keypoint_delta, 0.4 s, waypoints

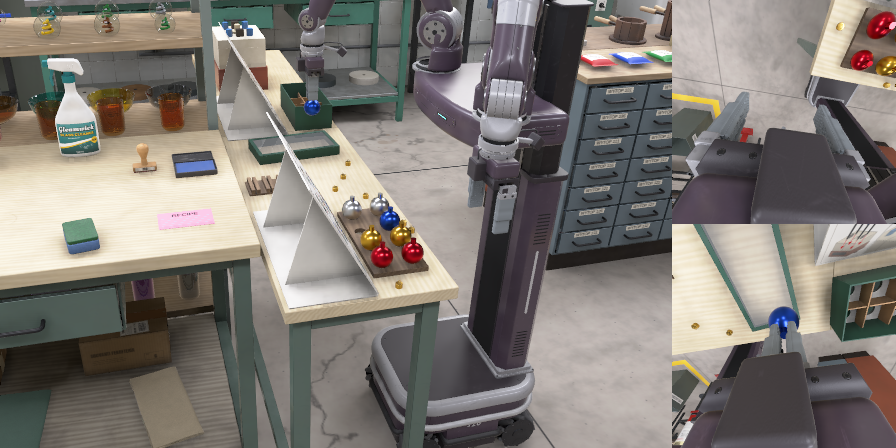R -55 684 1993, 0 100 -1, -27 1 96, 11. L 299 616 1145, 0 100 0, -27 0 96, 94. Base. Camera 841, 1 49 87, 100 -2 0

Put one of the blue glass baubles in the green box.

R468503640497500507500499498 L500500501499499500499499500 B500500500
